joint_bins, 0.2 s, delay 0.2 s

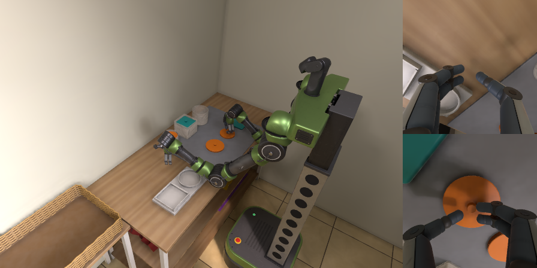R joints -2 8 116 -23 -89 -150, 536 -250 836, 0 0 -100, -82 57 0, 20, tips 0 -19 130, 12 19 131, -12 18 130. L joints 13 30 91 37 -101 126, 643 284 885, 0 0 -100, 58 -82 0, 21, tips 0 20 145, 12 -18 146, -12 -18 146. Torso joints 529. Base. Camera -120 1135 2009, 42 -66 -63, -82 -57 5

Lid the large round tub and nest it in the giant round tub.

128 127 126 128 131 129 40 128 128 128 128 128 128 128 128 128 128 128 128 128 128 128 42 128 128 128 128 128 128 128 128 128 128 128 128 128
